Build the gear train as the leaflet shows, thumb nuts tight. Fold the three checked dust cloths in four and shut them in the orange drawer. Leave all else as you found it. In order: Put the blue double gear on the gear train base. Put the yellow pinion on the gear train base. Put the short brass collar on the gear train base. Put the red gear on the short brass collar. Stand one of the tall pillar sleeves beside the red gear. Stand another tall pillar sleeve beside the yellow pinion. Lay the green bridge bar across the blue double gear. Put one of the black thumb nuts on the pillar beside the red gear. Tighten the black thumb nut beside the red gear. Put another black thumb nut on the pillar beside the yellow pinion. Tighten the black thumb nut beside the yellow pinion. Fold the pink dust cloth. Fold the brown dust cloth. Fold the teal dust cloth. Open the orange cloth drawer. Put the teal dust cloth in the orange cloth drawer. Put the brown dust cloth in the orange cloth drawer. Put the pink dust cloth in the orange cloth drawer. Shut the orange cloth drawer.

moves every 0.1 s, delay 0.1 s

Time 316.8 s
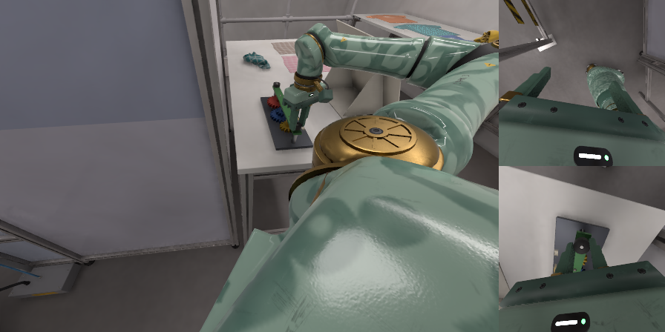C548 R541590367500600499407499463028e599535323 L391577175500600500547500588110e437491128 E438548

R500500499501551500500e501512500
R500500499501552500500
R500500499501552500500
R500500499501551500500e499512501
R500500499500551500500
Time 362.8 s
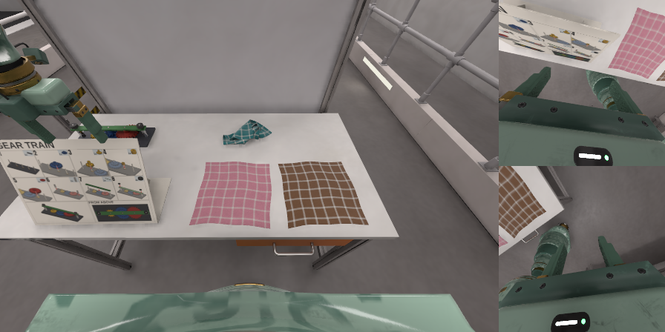C552 R645572278499600500595501470060e638519207 L406576321499600500600501500110e390492257 E500552

B502487498
hold
hold
hold
hold
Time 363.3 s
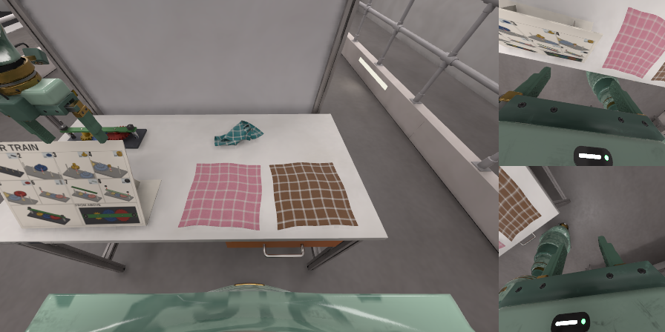C552 R645572278500600500595500470060e637519207 L406576321500600500600500500110e389492257 E500552

hold
hold
hold
hold
hold
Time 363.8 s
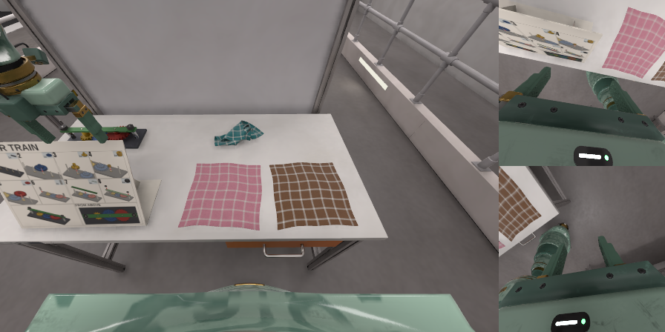C552 R645572278500600500595500470060e637519206 L406576321499600500600501500110e389492257 E500552

hold
hold
L497499499500499500500
L494498497501498500500
L490496496501496499500
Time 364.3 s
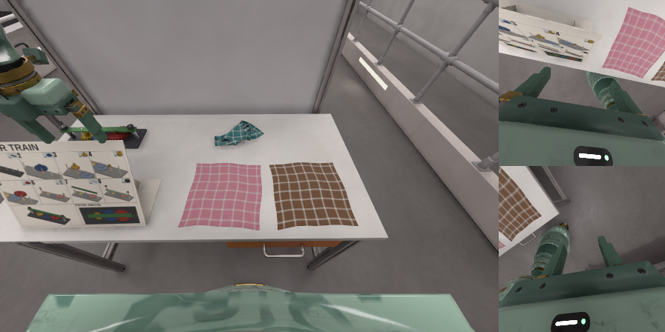C552 R645572278500600500595501470060e637519206 L405576321499600500600501501110e388492256 E500552

L487495493501494498500
L483494491501492498500
L481494489502491498500
L479495487502490497500e486508476
L479497485502489496500e483513474
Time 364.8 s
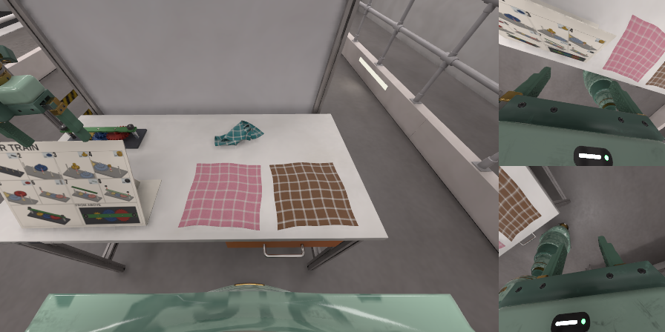C552 R645572278500600500595501470060e637519206 L397573316503600504599497514110e383494246 E500552

L479499484502488494500e483516473
L482502483501488493500e484518473
L485505483501488492500e484522474
L490508484501489491500e484526475
L496511485500490490500e484531478
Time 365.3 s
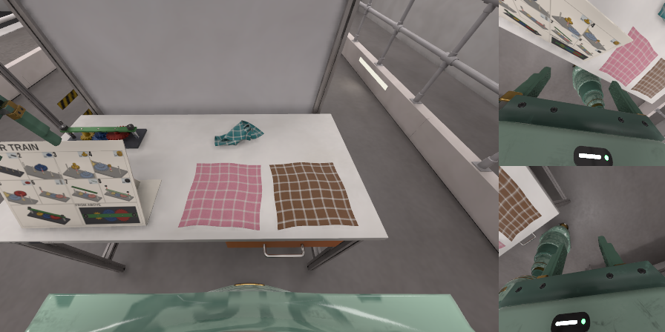C552 R645572278499600500595501470060e637519206 L388574308514599509592484534110e374505231 E500552

L503515488499492489500e485534483
L510517492499494488500e486538489
L516517496499496487500e488540495
L523516500498498488500e490541501
L530514504498501489500e492542508
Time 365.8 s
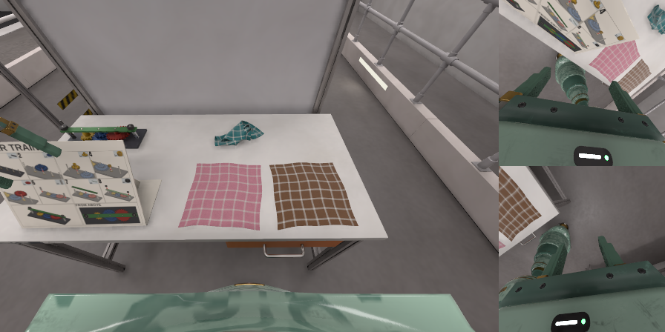C552 R645572278500600500595501470060e637519206 L393582304534593511582465545110e367525226 E500552

L536512507498504490500e494540516
L540508510498506491500e498533524
L542505511498508493500e501528529
Re500501500 L543501512498510496500e503523533
L543496512499511498500e505516536
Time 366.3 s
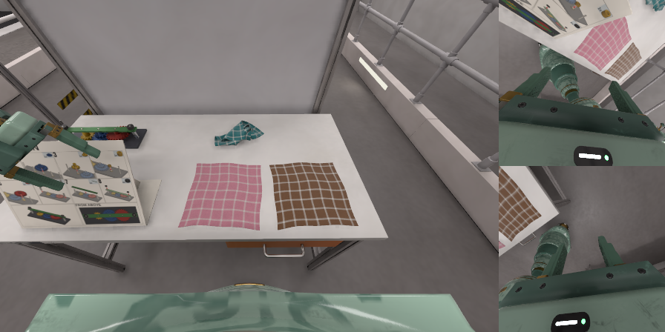C552 R645572278500600500595500470060e637519206 L413587308549587503580454539110e366542239 E500552

L542492512500512501500e507507537
L539491510500512504500e510501539
L535488509501512506500e511494537
L531487507502511508500e512488534
L526487506502510510500e514483533
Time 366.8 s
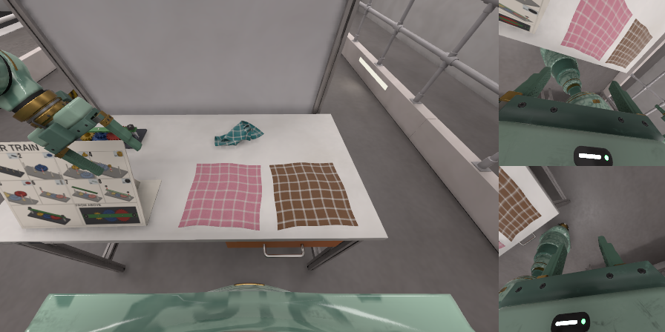C552 R645572278500600500595500470060e637519206 L433583314544590493589459521110e372541259 E500552

L521487505503509511500e515479530
L516487504503508512500e514477525
Re500500500 L512486504504506512500e514475520
L508486504504505512500e514473516
L505488503504504512500e513476513
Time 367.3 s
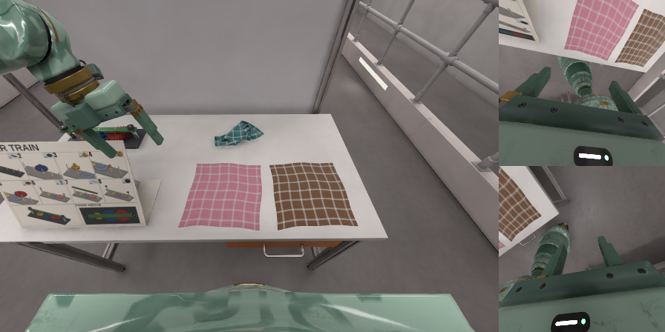C552 R645572278500600500595500470060e637519206 L442576317522597493597478506110e379529271 E500552

L503488503504503511500e512477510
L502489503504502510500e511480508
L500491502503502509500e510482506
L499493502502501507500e508486504
L500494502502501505500e505489502
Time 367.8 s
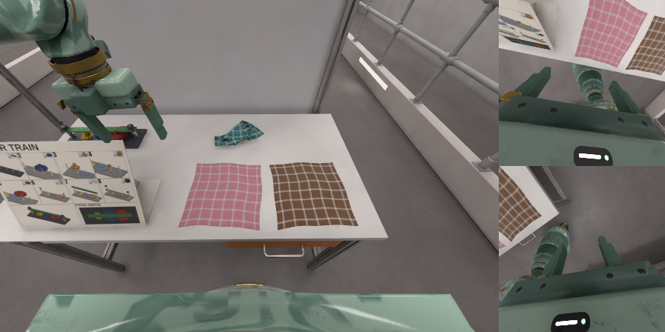C552 R645572278500600500595500470060e637519206 L443571318504600498600496501110e384519275 E500552

L500496501
L500497500501500501500
hold
hold
hold
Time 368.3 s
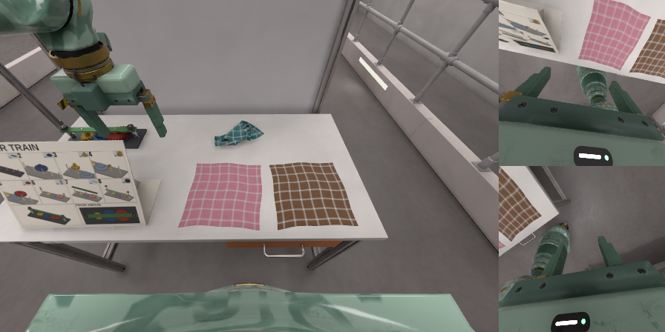C552 R645572278500600500595501470060e637519206 L443569319500600500600500500110e385517275 E500552

R499500500
R497501503501499501500
R493503508502496503500
R489505514504494506500
R484507520506492508500e504506508
R477509525508490511500e504506509
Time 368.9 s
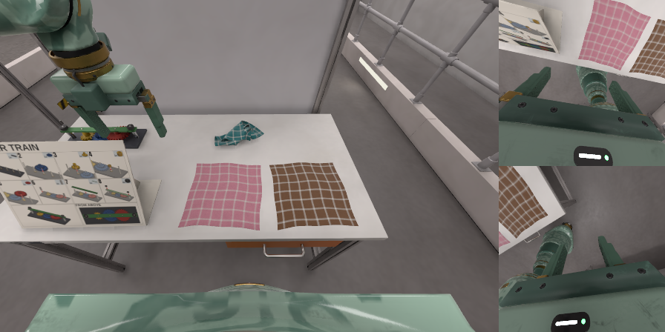C552 R641574284492600505597509478060e638522209 L443569319500600500600500500110e385517275 E500552

R471509530510488513500
R465507535513487515500
R459504540515486516500
R453501544518486518500
R447497548519486521500
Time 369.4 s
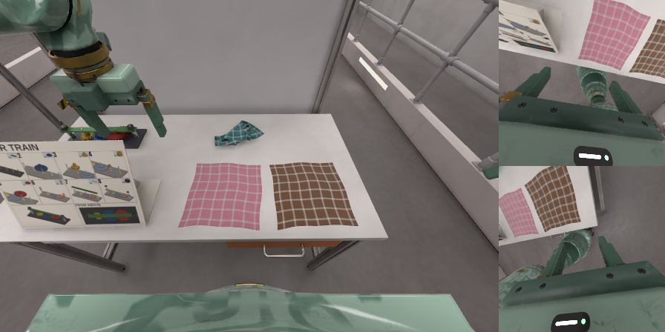C552 R621577303463590522593537507060e642530218 L443569319500600500600500500110e385517275 E500552

R443491550521487523500
R440484552523489524500
R438477552523492525500
R438470553523495526500
R440465553522498527500
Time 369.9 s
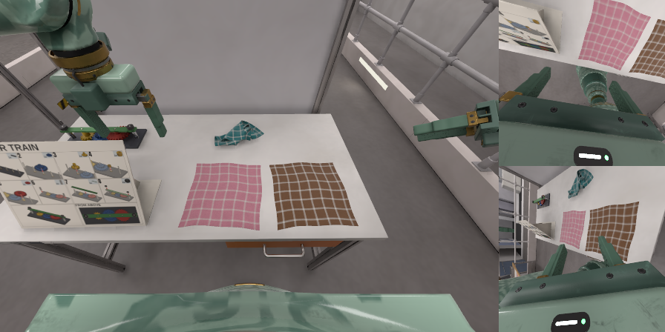C552 R590568329425553540566562542060e643540236 L443569319500600500600500500110e385517275 E500552

R443462553520502527500
R447462553517506526500e490517542
R450464553513509525500e486513545
R453468553509512523500e482511547 L499500499
R455477552504514520500e478511547
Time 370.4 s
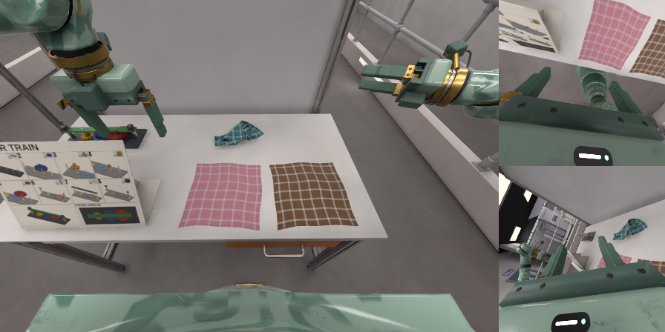C552 R563549357417504556540573555060e636548259 L443569319500600500600500500110e385517275 E500552

R457488551498515516500e474509547
R458499549493516511500e471506545
R460511545489517506500
R461523539485516500500e467500539
R462533533482514495500e465497537
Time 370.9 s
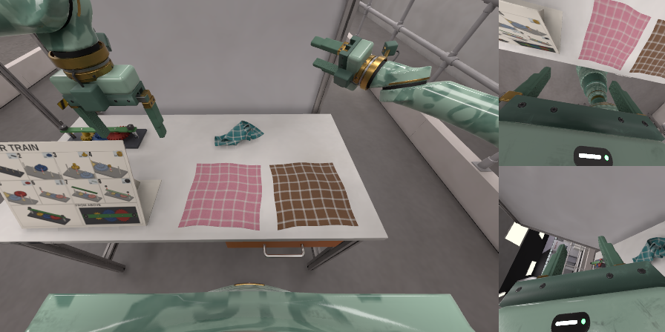C552 R541550381435501576539586533060e621550282 L443570319500600500600500500110e385517275 E500552

R461541523479511490500e464494534
R462546513478509486500e462493531
R466548504477507482500e463488527
R472548496477504479500e463487524
R478545490477501478500e464486520
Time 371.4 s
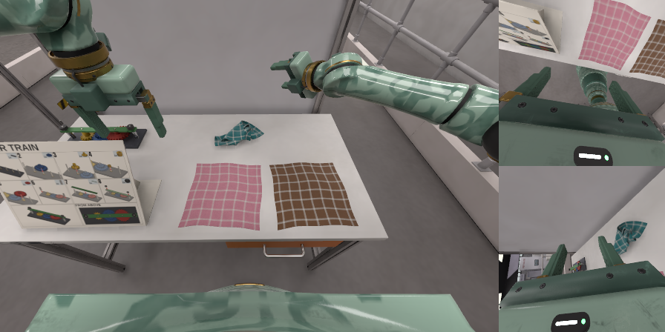C552 R523574388452546575563577494060e602546297 L443569319500600500600500500110e385517275 E500552

R484539484477499478500e465485517
R488533479478497478500
R491527475479495479500
R492520473480493481500
R492515471480491482500e470484507
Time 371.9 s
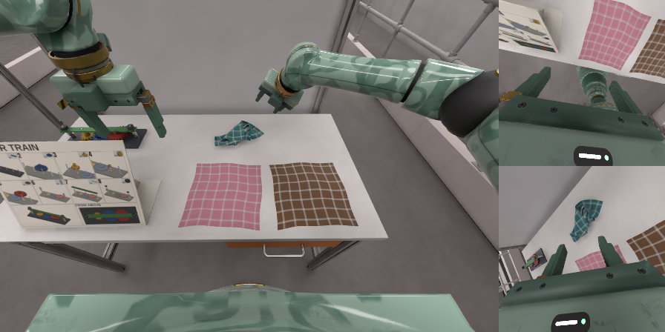C552 R516591377473584548588541476060e585539304 L443570319500600500600500500110e385517275 E500552

R492510470481490484500e470483506
R493504471483490486500e473485504
R494501473485490488500e477489502
R494498475487490490500e478490502
R495497478488491491500e479491501
